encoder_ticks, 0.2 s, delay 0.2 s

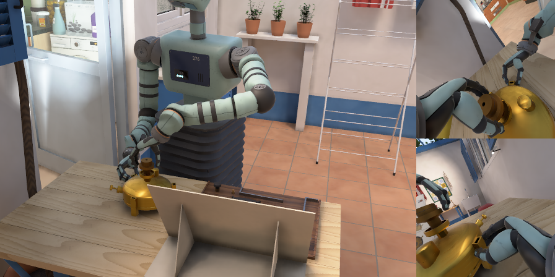R joints 3 2 -24 96 15 -23 74, 470 -5 54, 37 86 -36, 92 -40 0, 14, tips 13 26 104, 17 52 105, 3 52 105. L joints 73 53 -75 96 99 -50 5, 508 86 151, -1 1 -100, -43 90 1, 58, tips 13 -3 104, 20 -74 105, 6 -75 105. Torso joints 269. Base. Camera 1545 878 805, -81 -44 -39, -49 87 3
2081,2076,1778,3145,2221,1788,2888,14,13,26,104,17,52,105,3,52,105,2876,2645,1200,3145,3171,1479,2107,58,13,-3,104,20,-74,105,6,-75,105,269,0,0,2048

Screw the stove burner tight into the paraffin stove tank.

2082,2076,1778,3142,2222,1790,2887,0,15,47,96,17,38,100,3,45,103,2853,2607,1210,3283,2770,1191,3034,59,13,-3,104,20,-74,105,6,-74,105,269,0,0,2048
